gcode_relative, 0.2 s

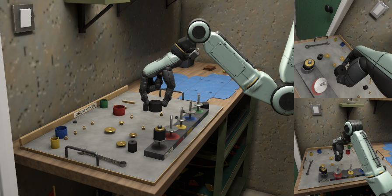R 474 242 139, 1 0 -100, 86 50 1, 21, tips 20 29 148, 20 84 150, 8 53 76, -13 51 67. Base. Camera -164 1154 514, 57 -76 -31, -80 -60 1

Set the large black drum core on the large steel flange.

G91 G1 X-35.8 Y-0.8 Z7.8 A0.0 B0.0 C0.0 S5.5
